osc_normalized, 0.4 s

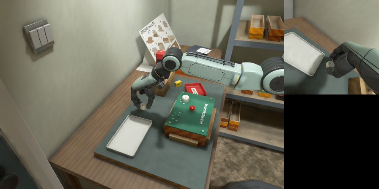R 331 602 90, -1 -2 -100, 50 87 -2, 22, tips 20 34 149, 31 76 150, 8 75 150, -14 52 67. Base. Camera -341 648 649, 80 -5 -60, -10 -99 -6

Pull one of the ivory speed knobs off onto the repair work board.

[0.021, 0.027, -0.254, 0.000, 0.000, 0.000, 0.88, 0.000, 0.000, 0.000, 0.000, 0.000, 0.000, 0.000, 0.000, 0.000, 0.000, 0.000, 0.000, 0.000, 0.000, 0.000]
